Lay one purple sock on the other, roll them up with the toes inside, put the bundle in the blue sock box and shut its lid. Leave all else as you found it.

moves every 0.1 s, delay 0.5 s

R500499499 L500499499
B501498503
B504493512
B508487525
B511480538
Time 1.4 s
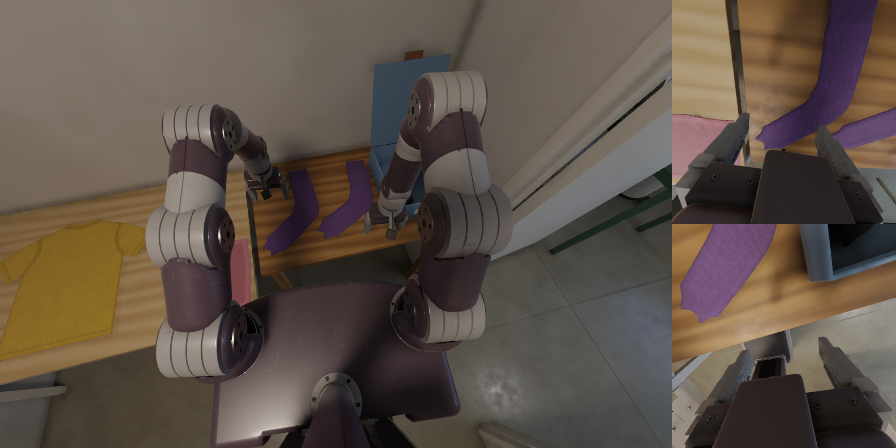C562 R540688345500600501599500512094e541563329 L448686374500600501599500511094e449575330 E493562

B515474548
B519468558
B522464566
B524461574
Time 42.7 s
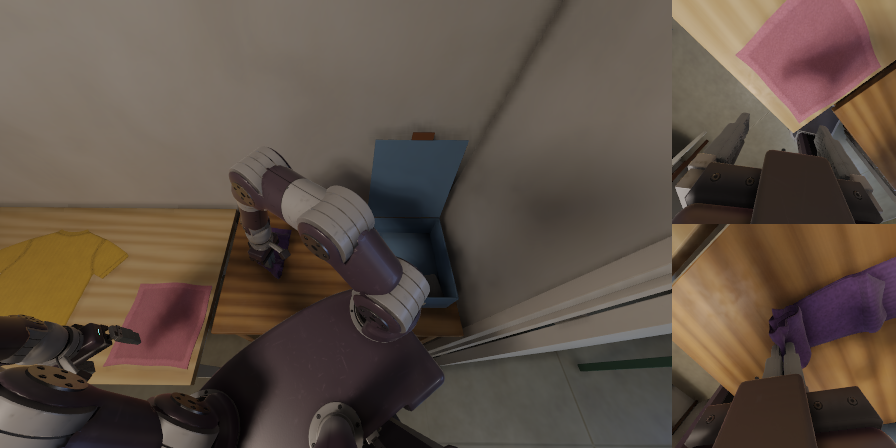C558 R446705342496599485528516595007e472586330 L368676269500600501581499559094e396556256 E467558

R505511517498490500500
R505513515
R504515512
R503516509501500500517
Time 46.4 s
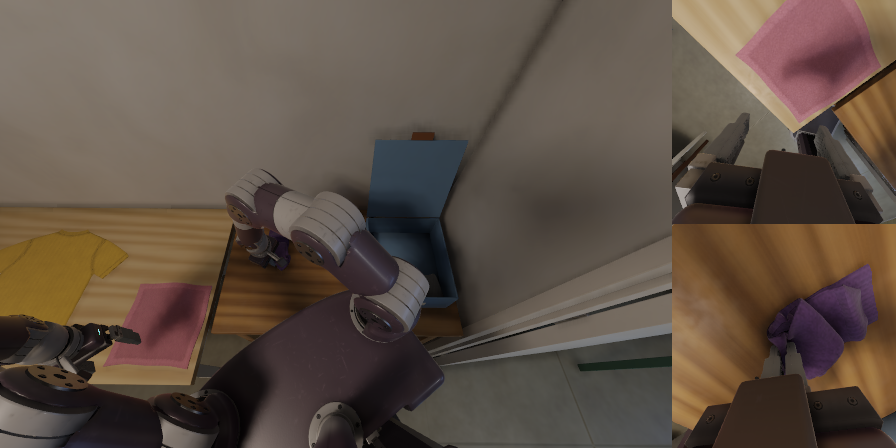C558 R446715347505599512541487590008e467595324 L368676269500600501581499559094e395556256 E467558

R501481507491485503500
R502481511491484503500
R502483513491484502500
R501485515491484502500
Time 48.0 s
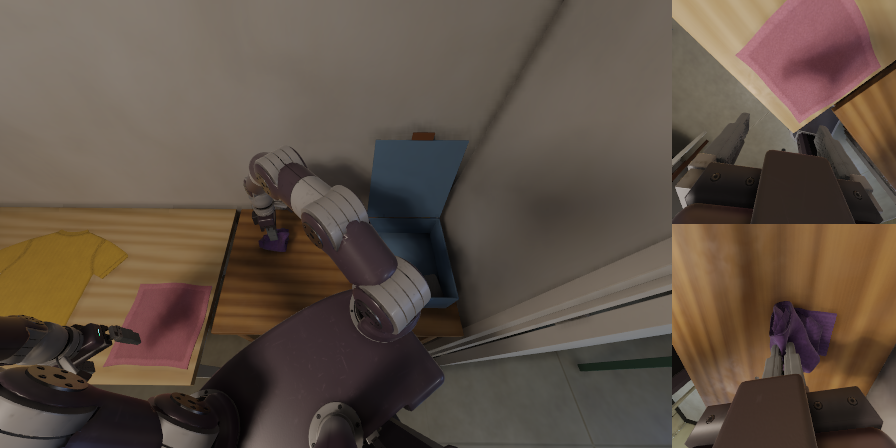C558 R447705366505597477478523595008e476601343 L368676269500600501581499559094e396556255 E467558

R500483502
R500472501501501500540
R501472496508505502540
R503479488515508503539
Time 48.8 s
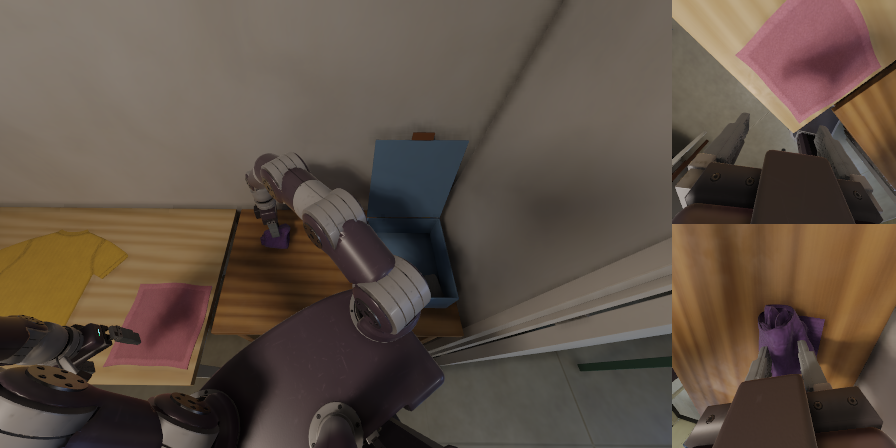C558 R447703372505598480479521596065e477597343 L368676268500600501581499559094e396556255 E467558

hold
hold
hold
hold
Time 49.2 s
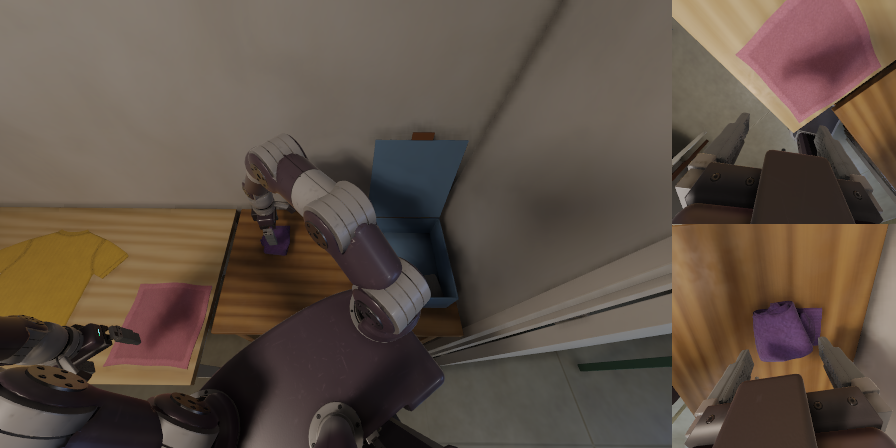C558 R447698367500600500492500600094e477585337 L368676269500600501581499559094e396556256 E467558

hold
hold
R499512497501502500500
R497524493501504500500
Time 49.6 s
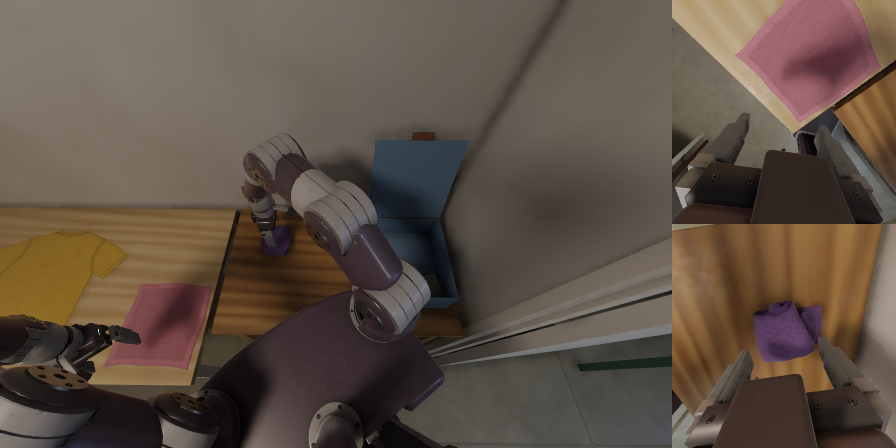C558 R447698366500600499493501600094e477586336 L368676269500600501581499559094e396556255 E467558

R498528493
R499524497
R501523499
R501521500
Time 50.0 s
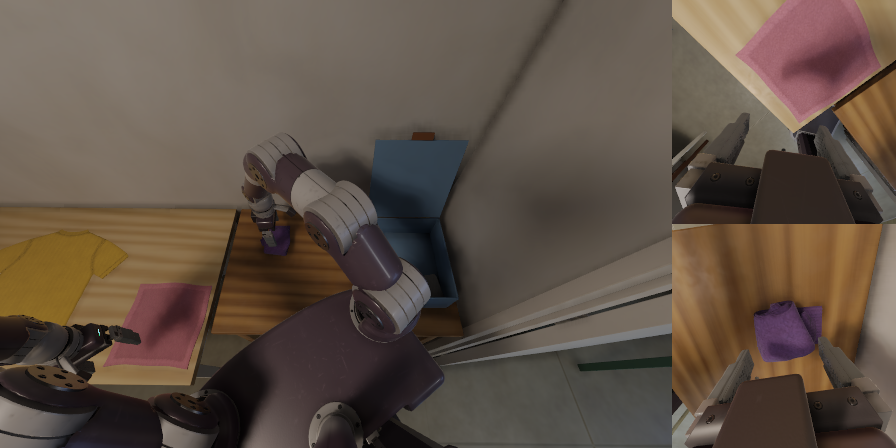C558 R447698367500600500494500600094e476587336 L368676269500600501581499559094e396556255 E467558

R501517500
R501512499
R502506499
hold
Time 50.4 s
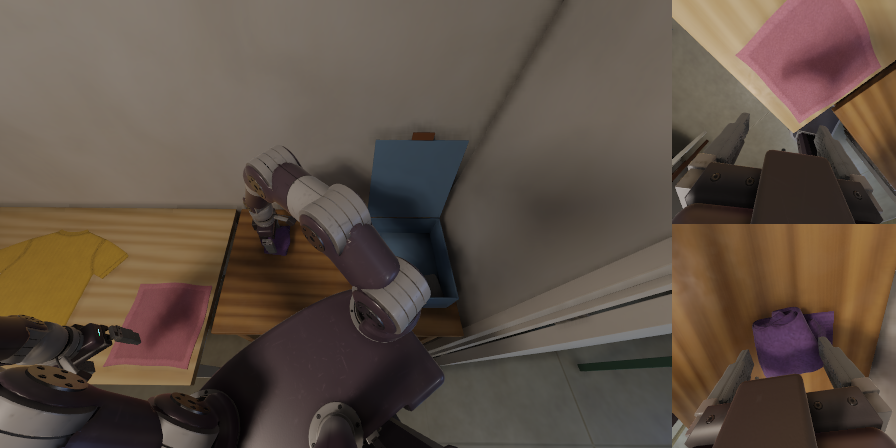C558 R446710365501600500497500600094e474596337 L368676269500600501581499559094e396556255 E467558

R502504498499501500460
R502504498498501500460
R503503497498500500460
R503503496498500500490
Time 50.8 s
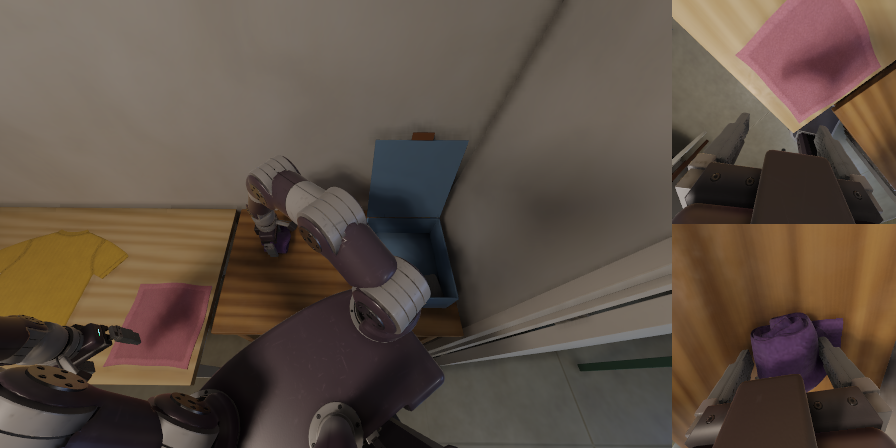C558 R446716365500600501497499600094e473600338 L368676269500600501581499559094e396556256 E467558

R503504496498500500490
R503504497498500500490
R503504497498500501490
R503504497498500501490
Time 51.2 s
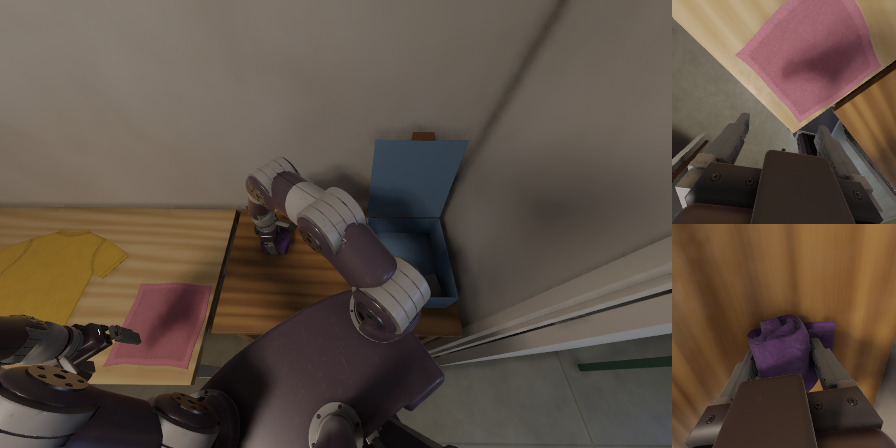C558 R446716366500600502497498600050e473600338 L368676269500600501581499559094e395556256 E467558

R503504497499500500490
R503504497499500500490
R503504497499501500490
R503504498499501500490
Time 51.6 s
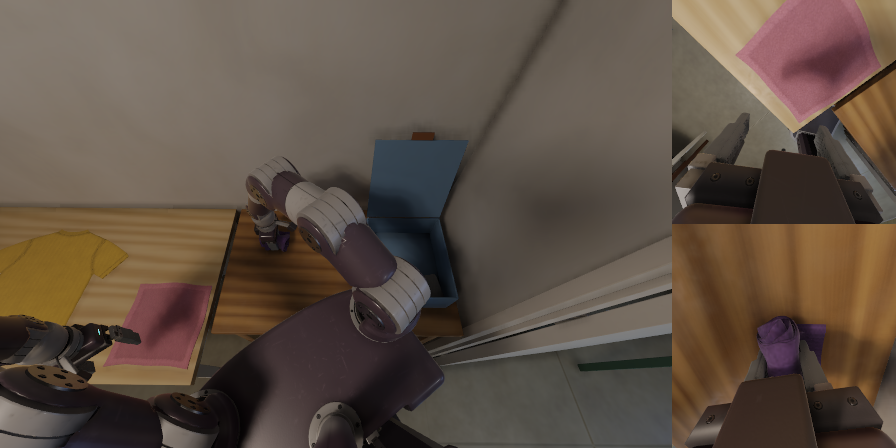C558 R446716366500600502497498600033e473600338 L368676269500600501581499559094e395556256 E467558

R502504498499500500490
R502504498499500500490
R503498498499500500490
R503489498
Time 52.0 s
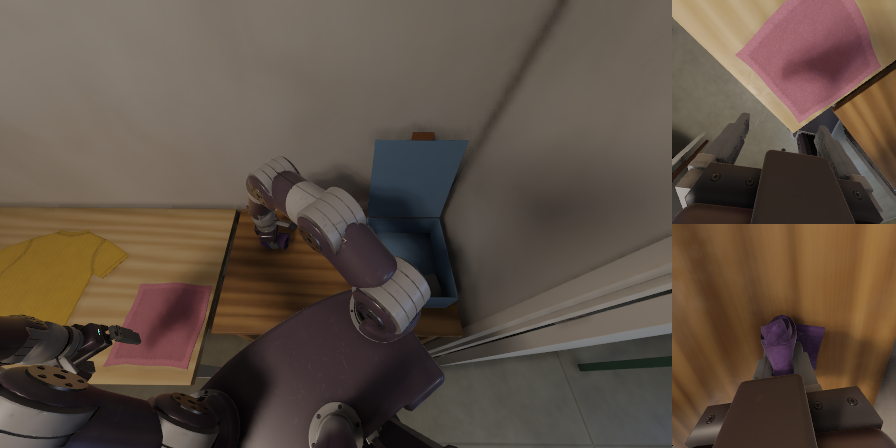C558 R446716365500600501497499600022e473600338 L368676269500600501581499559094e395556256 E467558

R501476498
R501462498
R503455496e504460495 Le501500500
R505451496
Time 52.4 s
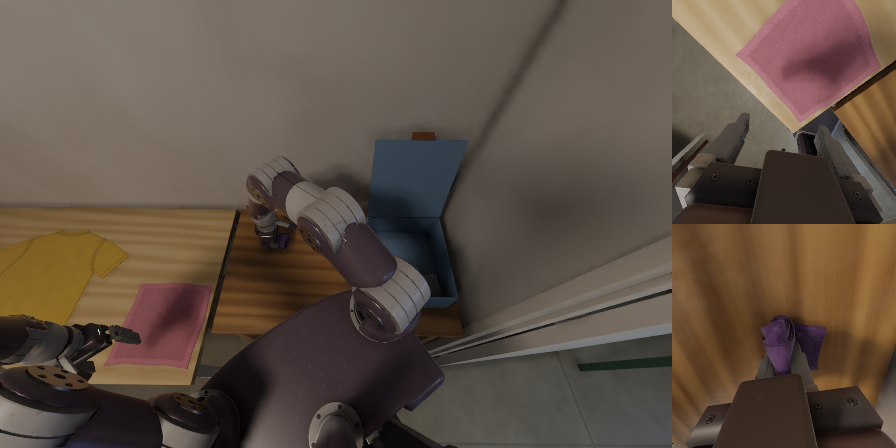C558 R446715365500600501497499600020e473600338 L368676269500600501581499559094e395556256 E467558

R508449495
R512447494
R516445493
R517445493
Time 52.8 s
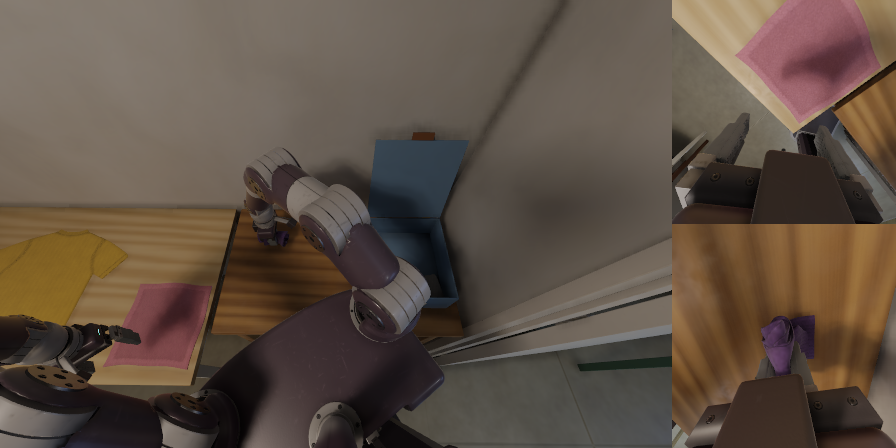C558 R446704364500600501497499600020e475587335 L368676268500600501581499559094e396556255 E467558

R516450494
R513460495
R509475496
L501499500
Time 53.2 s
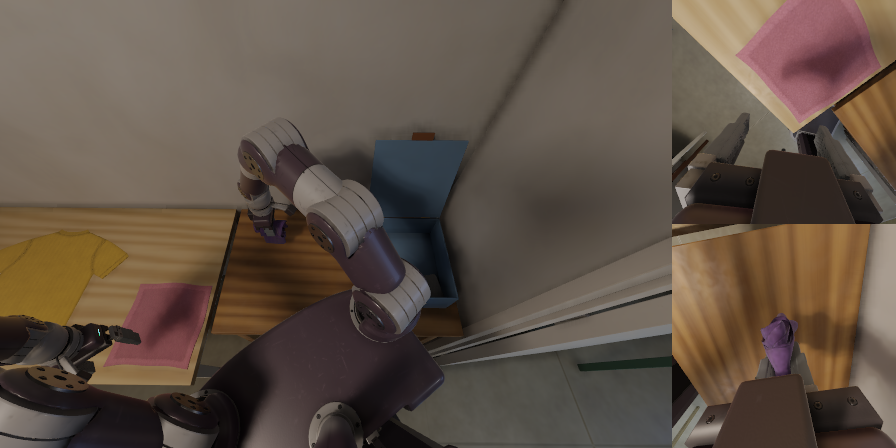C558 R450683362500600501497499600020e481568330 L368676269500600501581499559094e396556255 E467558

hold
R501499500
hold
hold
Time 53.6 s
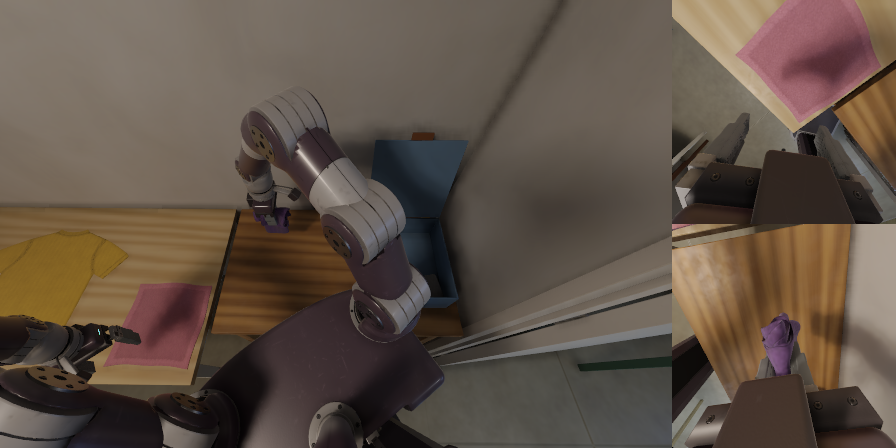C558 R455664360500600501497499600020e488556324 L368676269500600501581499559094e396556256 E467558

hold
hold
hold
hold
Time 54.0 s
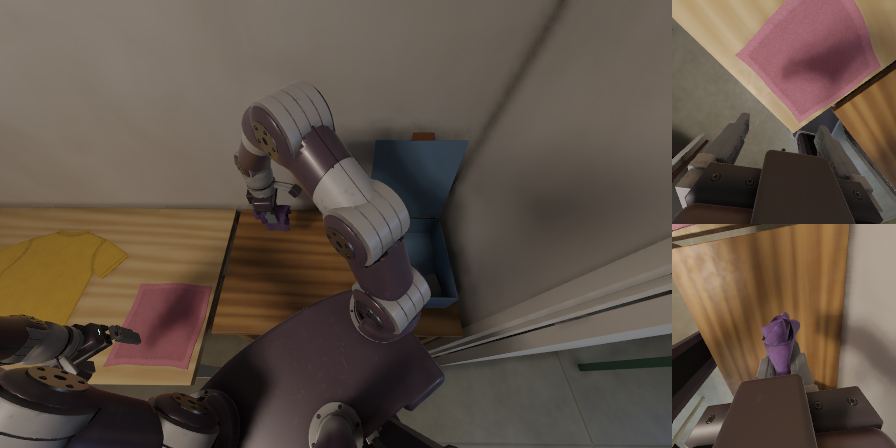C558 R456663359500600500497500600020e489556324 L368676269500600501581499559094e396556255 E467558

hold
B499502500
B497510500
B493523500
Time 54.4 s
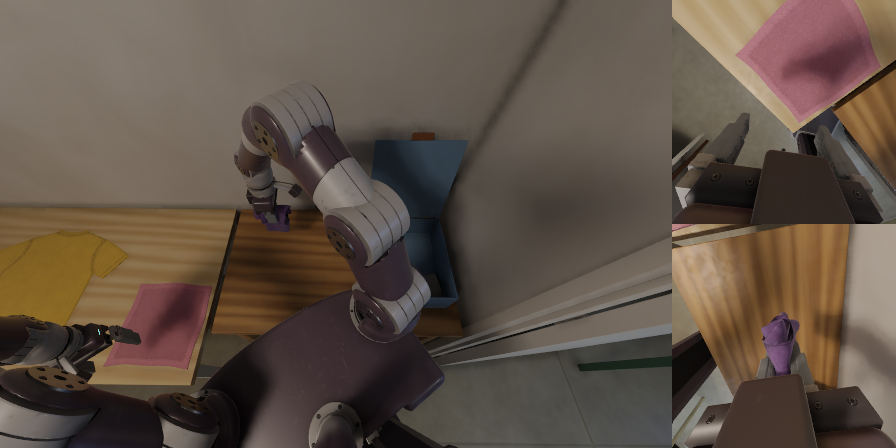C558 R456663359500600500497500600020e489556324 L368676269500600501581499559094e396556255 E467558

B488537499
B484548499
R497498495 B482555499
B481558499
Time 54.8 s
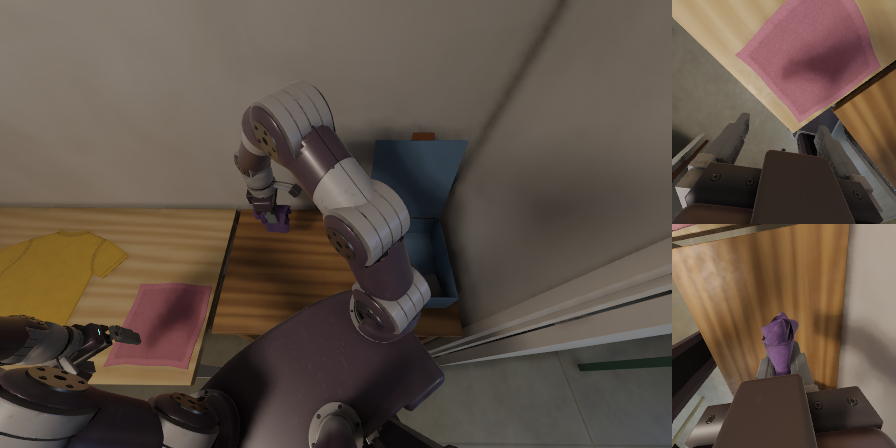C558 R456663359500600500497500600020e488556323 L368676268500600501581499559094e395556254 E467558

B482555499
B484550499
B487538500
B491526500
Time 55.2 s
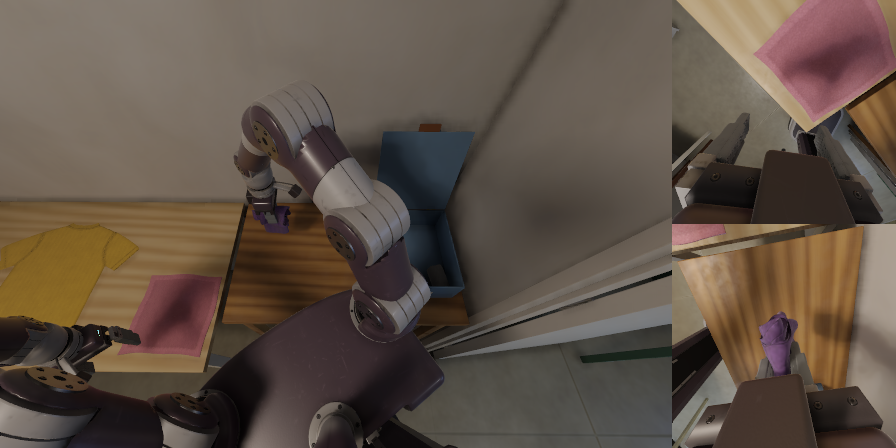C558 R455663358500600500497500600020e486556320 L367676268500600501580500559094e393556252 E467558

hold
hold
hold
hold
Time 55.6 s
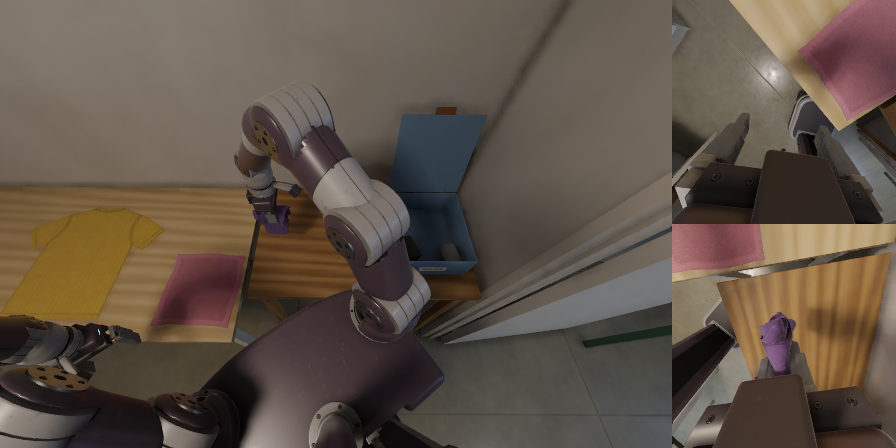C557 R456663360501600500497500600020e489556324 L368676269501600501581499559094e396556255 E467558

hold
hold
hold
hold
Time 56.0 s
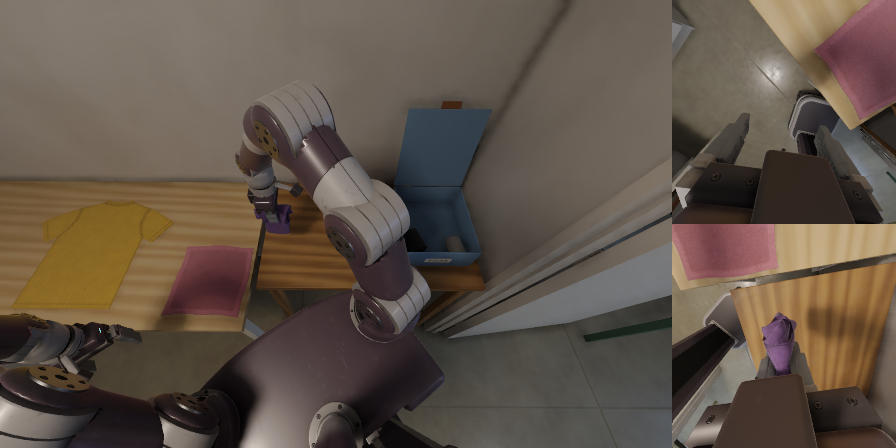C558 R456663360500600500497500600020e489556325 L368676269500600501581499559094e397556256 E467558

hold
hold
hold
hold
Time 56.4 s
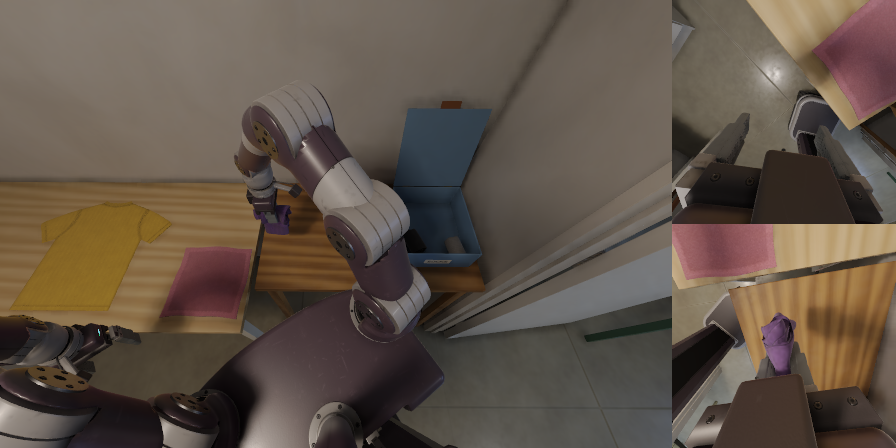C558 R456663359500600500497500600020e489556324 L368676269500600501581499559094e396556256 E467558

hold
hold
hold
hold
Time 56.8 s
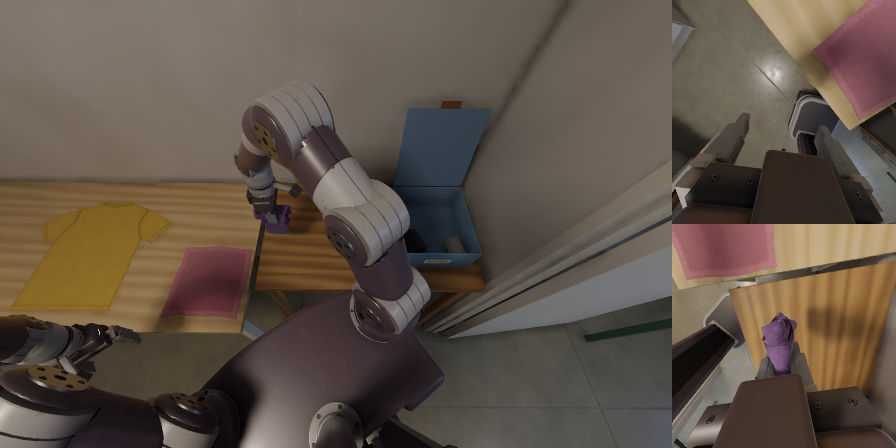C558 R456663359500600500497500600020e489556324 L368676269500600501581499559094e396556255 E467558

hold
hold
hold
hold
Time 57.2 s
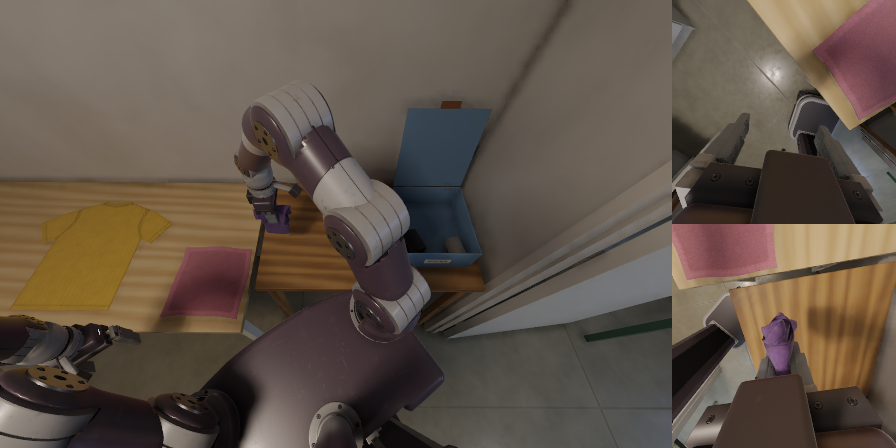C558 R456663359500600500497500600020e489556324 L368676269500600501581499559094e396556255 E467558

hold
hold
hold
hold
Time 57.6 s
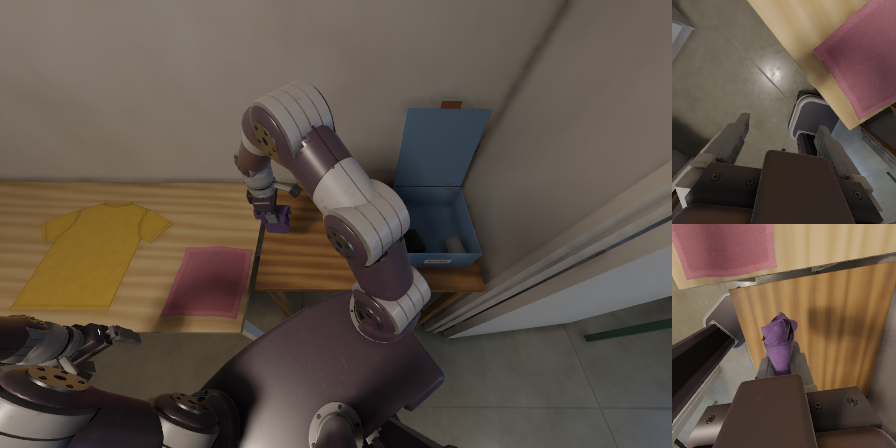C558 R456663359500600500497500600020e489556324 L368676269500600501581499559094e396556255 E467558

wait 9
R515499503500506500500
R530499508500512500500
R548500513500519500500
R561500516500524500500
R567500518501527500500
R567500518501528499500
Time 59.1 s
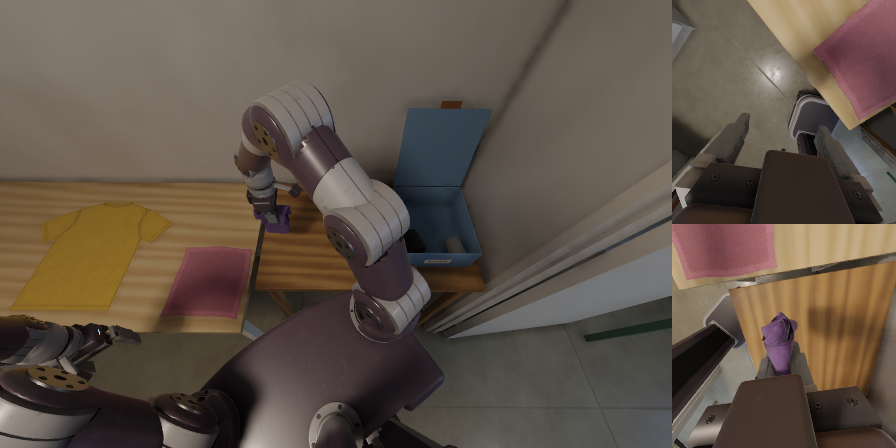C558 R458663360500600500500500600020e490556324 L368676269500600501581499559094e396556255 E467558

R567500518500528498500
R567500518500528498500
R567500519500528499500
R567500519501528499500
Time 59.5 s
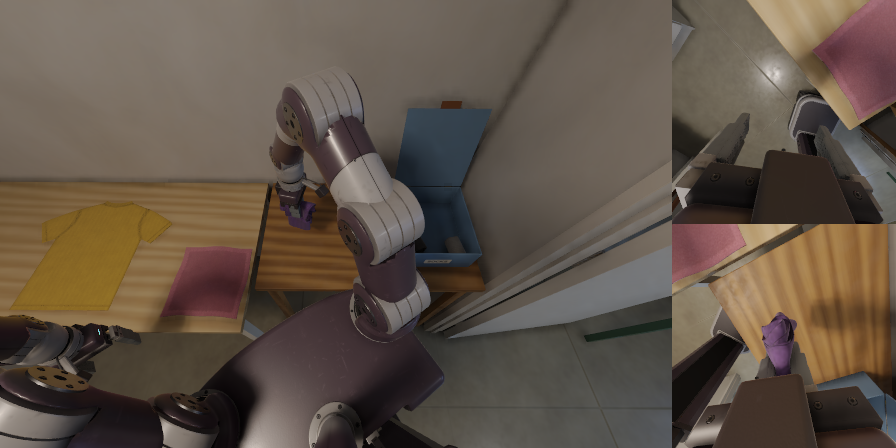C558 R480663366499600500532501595020e502552328 L368676269500600501581499559094e396556255 E467558

R568500518501528499500
R567500518500528499500
R567500518500528499500
R568500519500529498500
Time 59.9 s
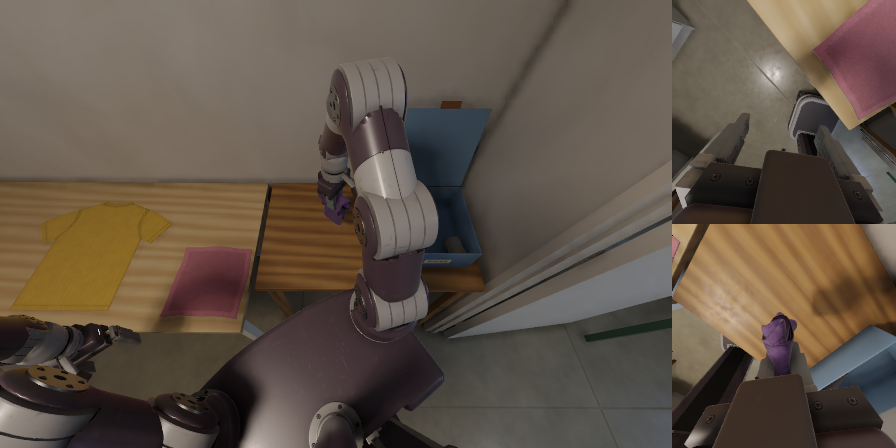C558 R508664374499600500566501575019e517552332 L368676269500600501581499559094e396556255 E467558

R567500519500528498500
R566502517500527499500
R563505514501522499500
R560509510501517499500
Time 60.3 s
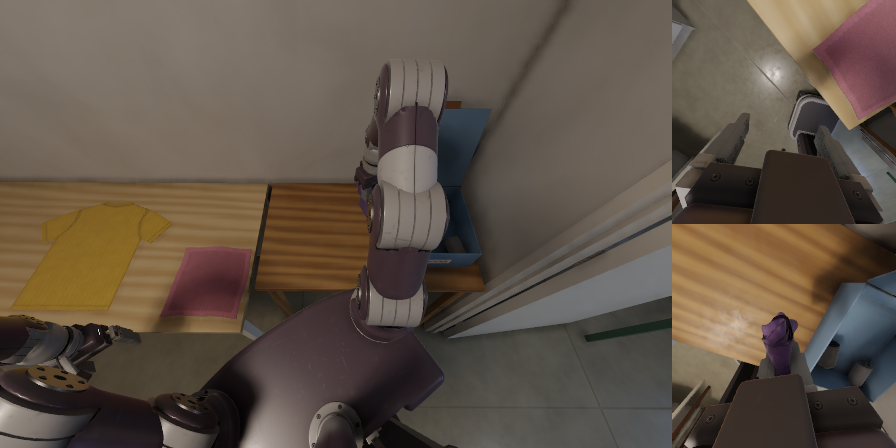C558 R536664381499600500590501543019e532555336 L367676269500600501581499559094e395556255 E467558

R555514505
R549517502501504499500
R537515500
R527511499
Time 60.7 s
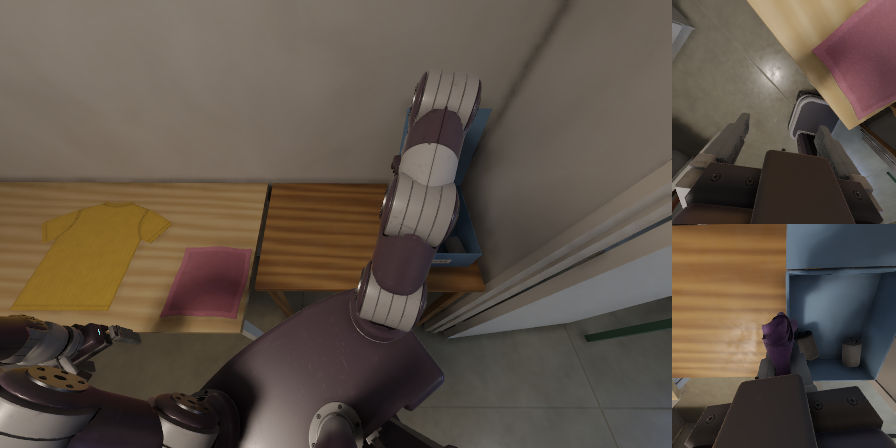C558 R563665388499600500600501508019e546561340 L367676269500600501581499559094e395556255 E467558

R514505500500500499500
R505501499
hold
hold
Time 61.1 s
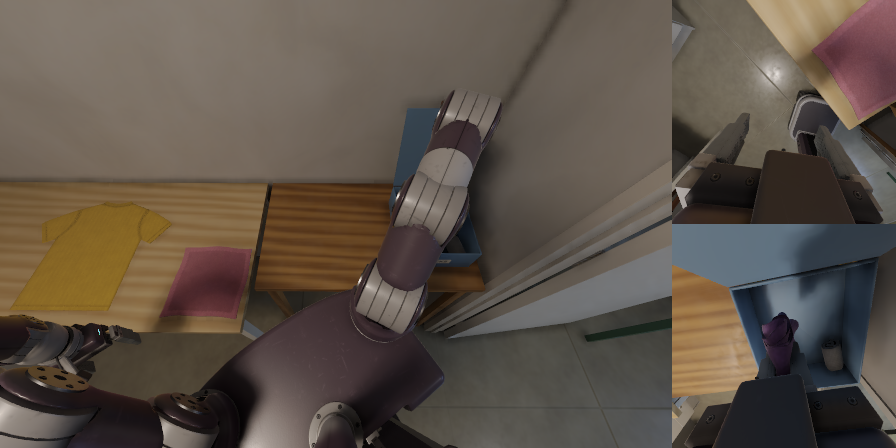C558 R583672390499600500600501500019e558571342 L367676269500600501581499559094e395556255 E467558

hold
hold
R499498499
hold
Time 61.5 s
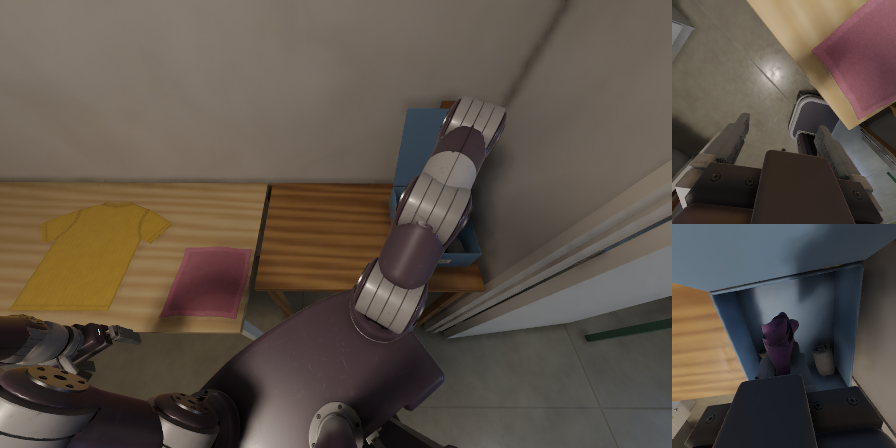C558 R587673390500600500600500500019e560573343 L367676269500600501581499559094e395556255 E467558

hold
hold
R500499498
hold
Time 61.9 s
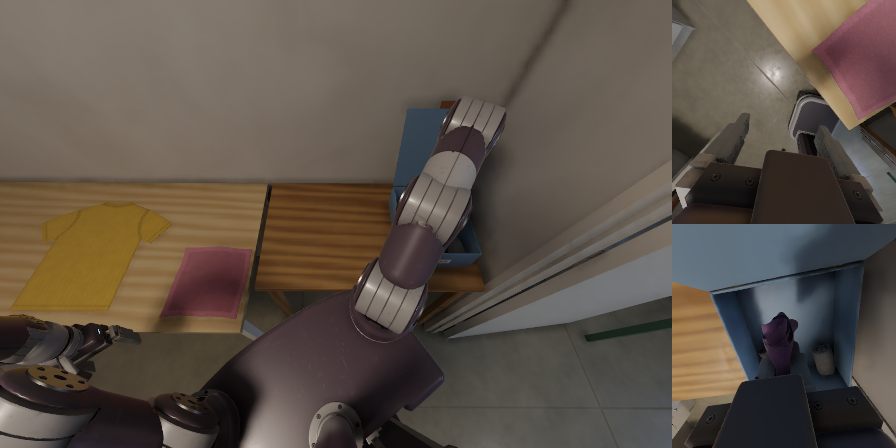C558 R587673390500600500600500500019e560573343 L367676269500600501581499559094e395556255 E467558

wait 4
R500510499
R501523499500501500500
R501536500
R501542500501502499500
R499545499
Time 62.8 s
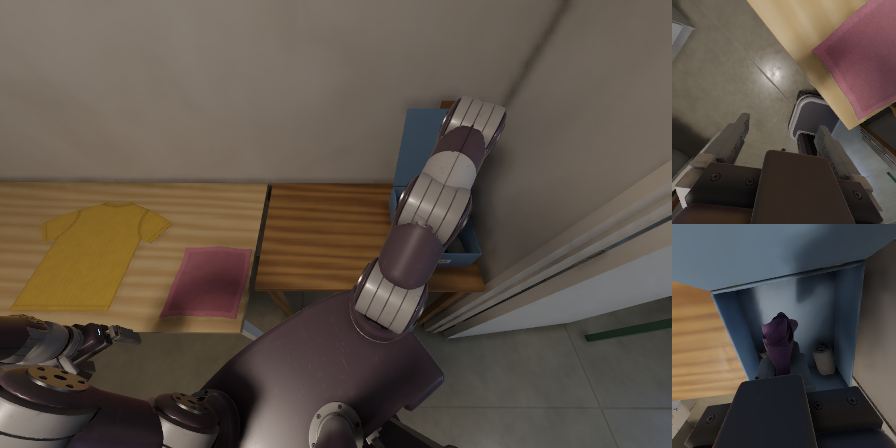C558 R587673390500600500600500500019e560573343 L367676269500600501581499559094e395556255 E467558

R497543499
R494536499
R492529499
R490526498
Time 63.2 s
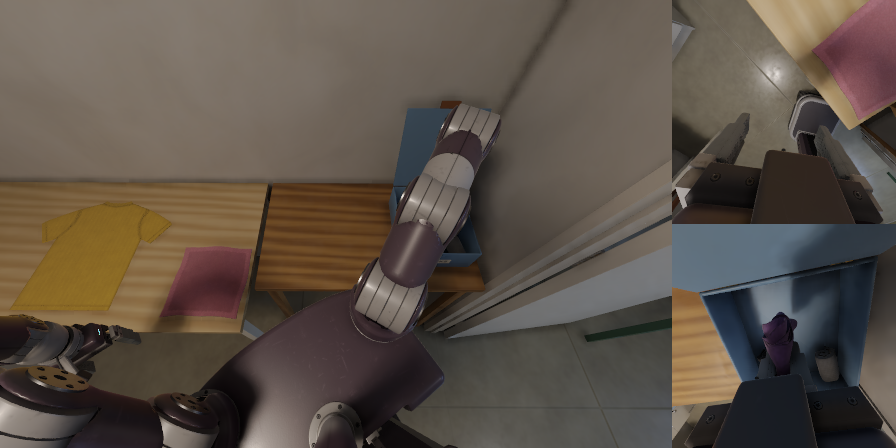C558 R587685390499600499600501500019e562582347 L367676269500600501581499559094e395556255 E467558

R490524498
R491518499
R494512499500500500530
R497506499
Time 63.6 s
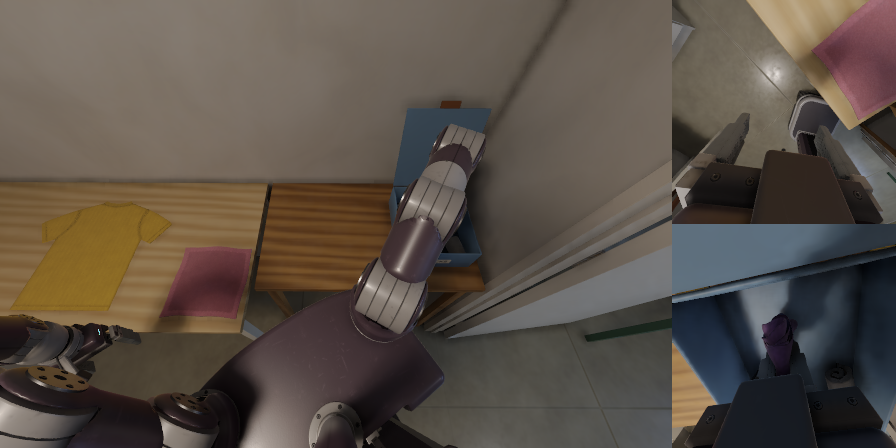C558 R585702390500600500600500499019e562594350 L367676269500600501581499559094e395556255 E467558

hold
hold
hold
hold
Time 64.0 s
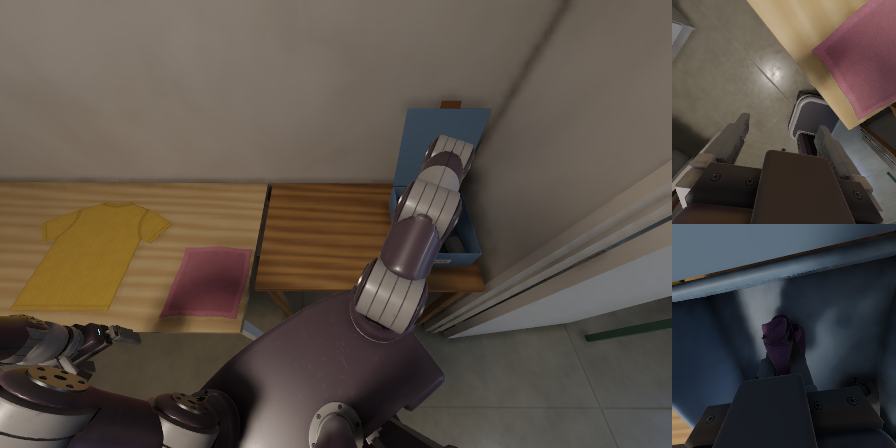C558 R582711390500600500600500499019e561600352 L367676269500600501581499559094e395556255 E467558

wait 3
R500489499
R500477499
R500463499
R500453499501500499490
R501448501508501496490
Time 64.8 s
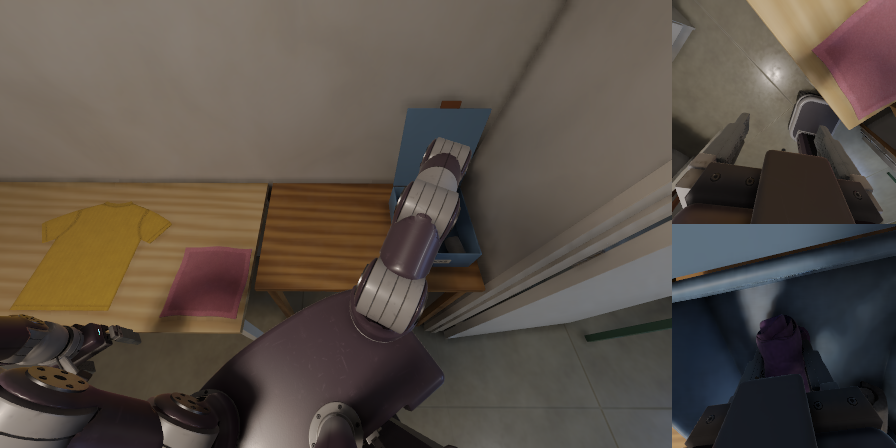C558 R581712390500600500600500499049e561601352 L367676269500600501581499559094e395556255 E467558

R500449503516503493489
R496450504520503491500
R491452505520501491500
R488464505516499493500
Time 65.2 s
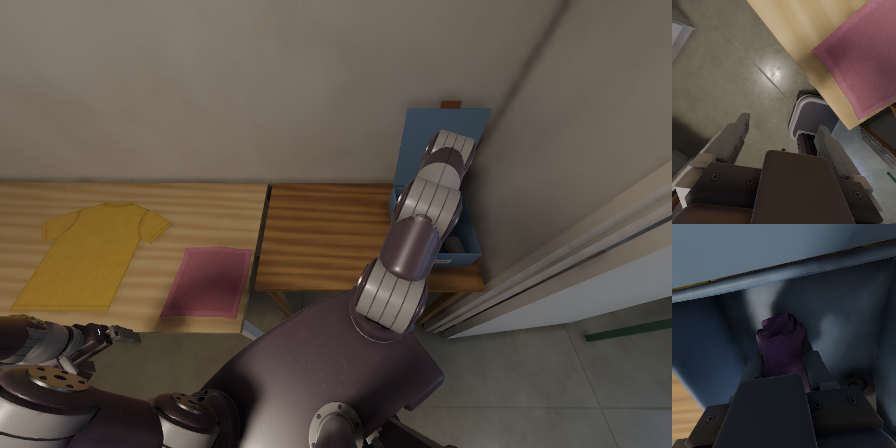C558 R581701390501600500600499499049e560589349 L367676269500600501581500559094e395556255 E467558

R488475505514499495500
R489482504512499496500e485492482 Le499500500
R485481505514498495500
R476477506517497494500
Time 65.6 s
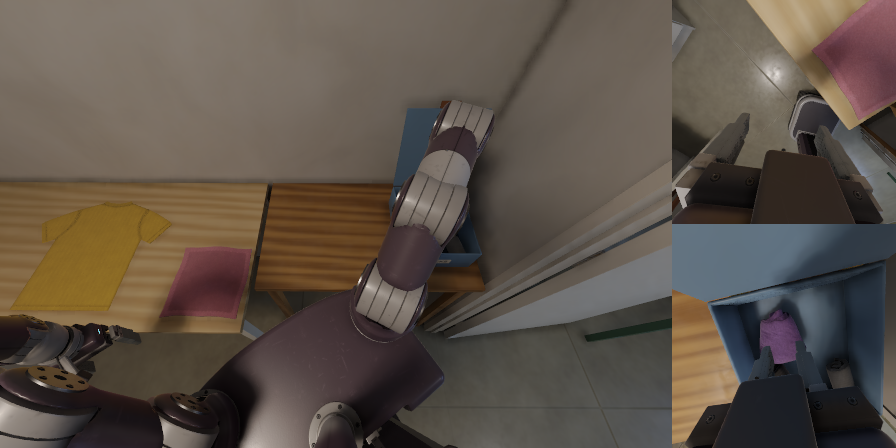C558 R580680392512597523599489494033e554568340 L367676269500600501581500559094e395556255 E467558

R469473507521498495500
R468473507522501495500
R470473507522506494500
R472473507522509493500
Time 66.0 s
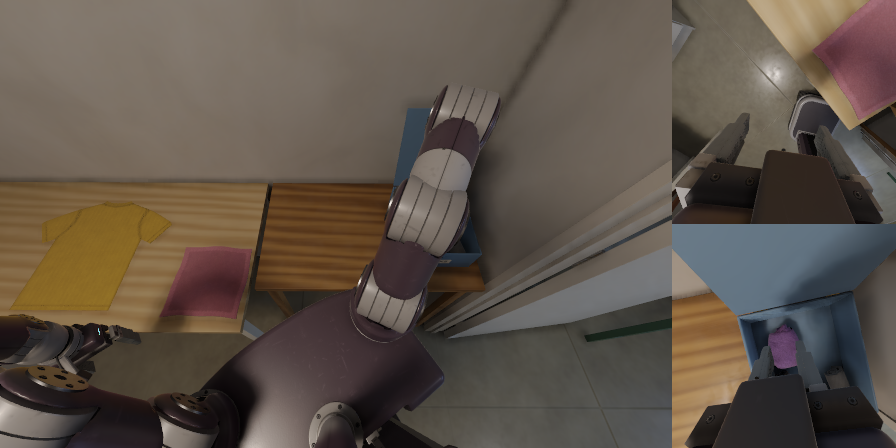C558 R575669394519588543598482493033e546562332 L367675269500600501581500559094e395556255 E467558

R475475508521511493500
R479477511521513492500
R486480517521515491500
R494484526521517490500
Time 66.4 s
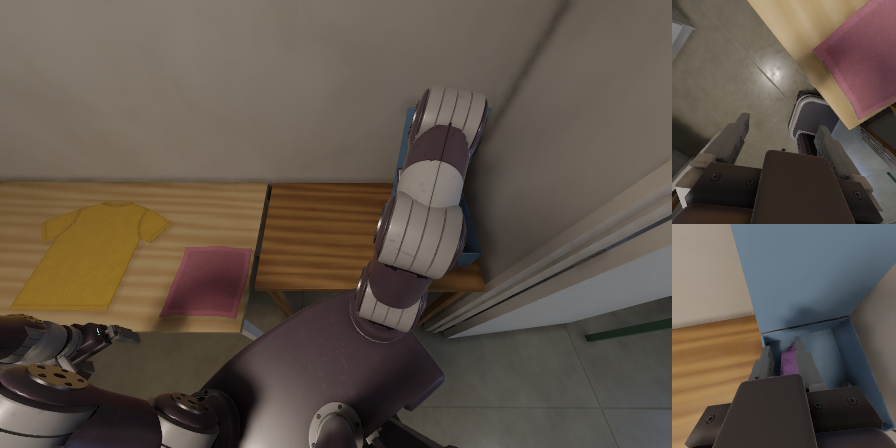C558 R563658398526570567596476487033e537558326 L367675269500600501581499559094e395555256 E467558

R501490531517520492500
R506497532510521497500
R507501528505521501500
R507501521503521502500
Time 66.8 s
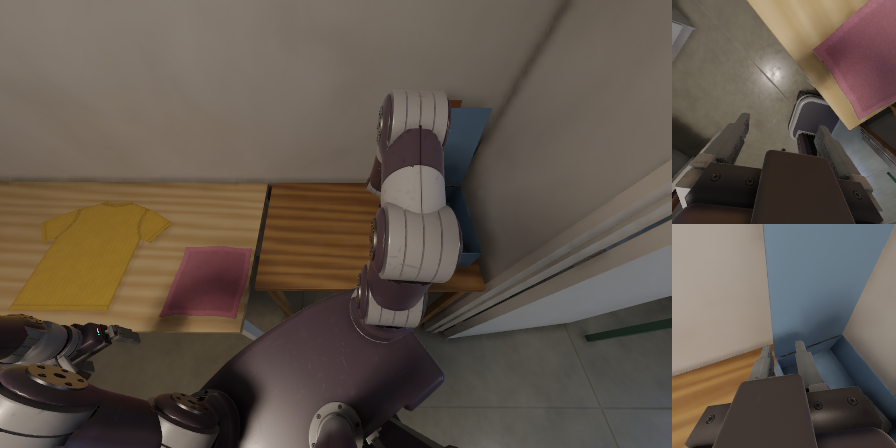C558 R553648402545543578589474463033e525562330 L367675269500600501581499559094e395555256 E467558

R504501512502516502500
hold
R501500501501502501500
R501499499
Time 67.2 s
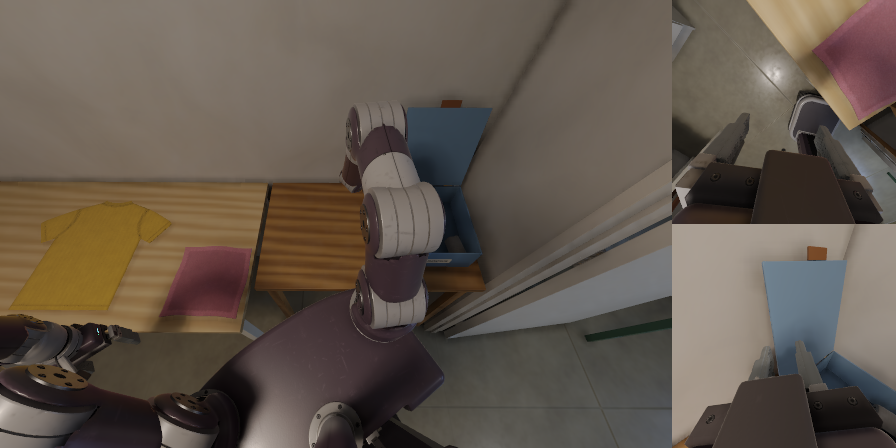C558 R553644414570523568572477434033e517573341 L368675269500600501581499559094e395555255 E467558

hold
R503500502
R508502505
R513503508
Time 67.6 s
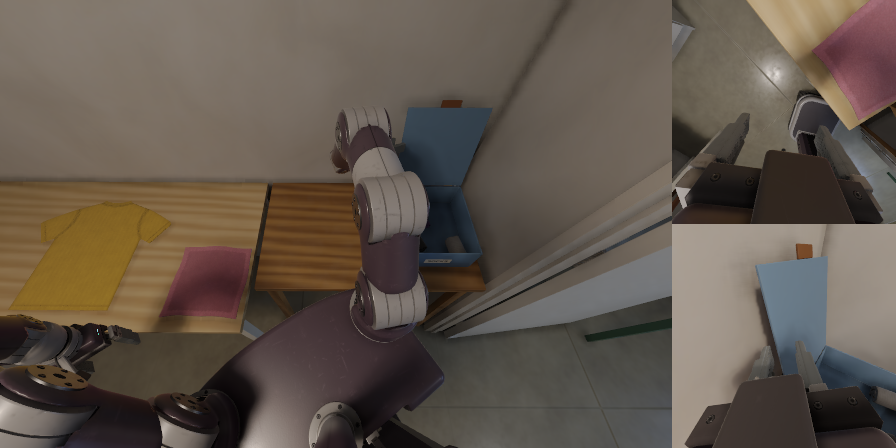C558 R555645419581524554559480422033e515577345 L368675268500600501581499559094e396555255 E467558

R516504510
R516504510
R512503507499499500500
R508501503500500500500
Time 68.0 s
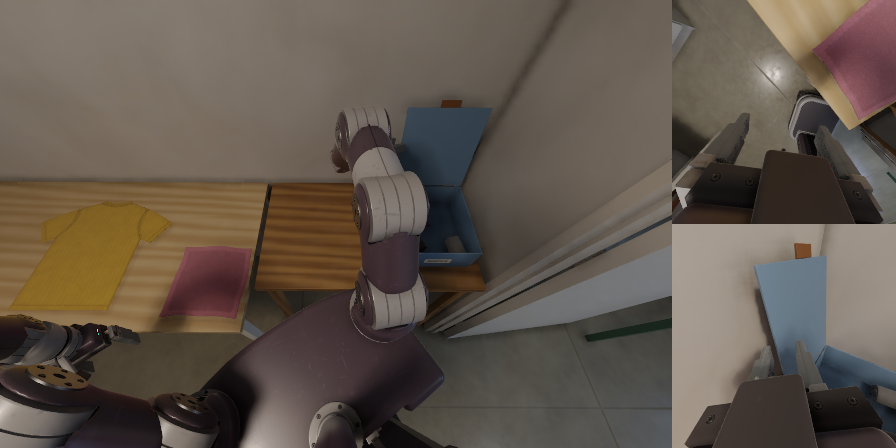C558 R556645420581524554559481421033e516578347 L368675269500600501581499559094e395555255 E467558

R505498499502501501500
R503495494504502501500
R504492489507503501500
R505487484509506502500
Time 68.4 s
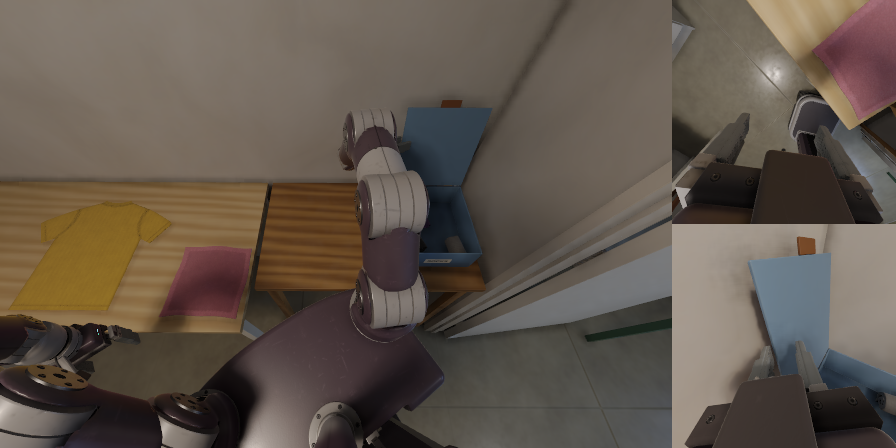C558 R562647424581524554559481421033e519581349 L368675269500600501581499559094e395555255 E467558

R505481480511508505500
R503477476512510509500
R502475469514511513500
R502475464516511518500
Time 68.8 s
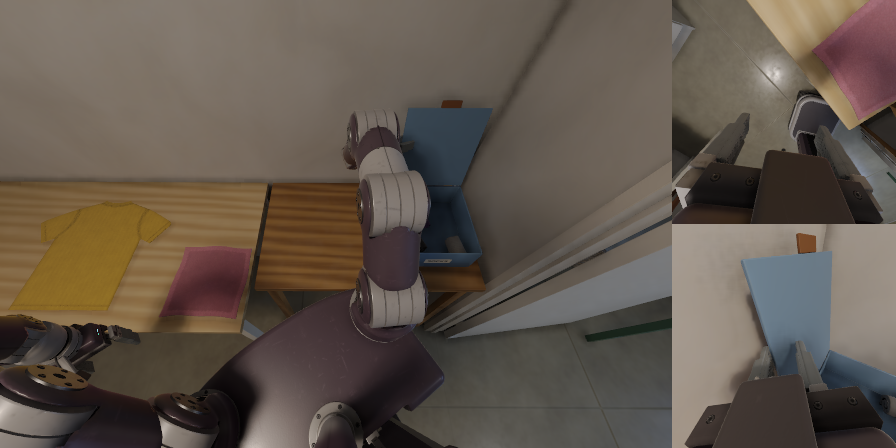C558 R564646423581523554557484420033e520580348 L368675268500600501581499559094e395555255 E467558

R503477458519511523500
R508482455522511527500
R515490452523511529500
R521499451522509528500
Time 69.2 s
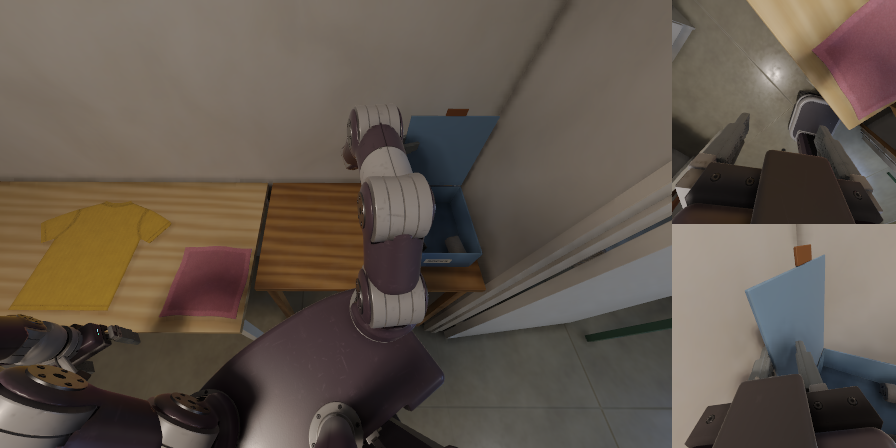C558 R565639414585522547548503412033e520571342 L368675268500600501581499559094e395555255 E467558

R525507452519505526500e519479451
R527514452515502523500e518483460 Le500500501
R529521452511500516500e518491473
R530527452508499510500e519499487 Le501500500
